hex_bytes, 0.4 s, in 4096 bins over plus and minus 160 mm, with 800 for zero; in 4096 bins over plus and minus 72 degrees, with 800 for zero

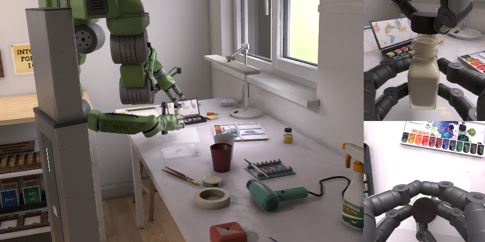R -31 493 2047, 52 85 11, 21 0 -98, 0, tips 19 -8 139, 18 2 137, -18 21 146, -18 -22 145. L -51 574 2032, 41 18 89, 91 0 -42, 27, tips 18 21 145, 18 -22 146, -18 -23 146, -18 22 146. Base. Camera 649, -1 27 96, 100 5 0

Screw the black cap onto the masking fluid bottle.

7E57FD81C800800800DB28016B28A08009B78EF8009CF933800633932800800800800800800E68800800800800800800800800800800800800800800800
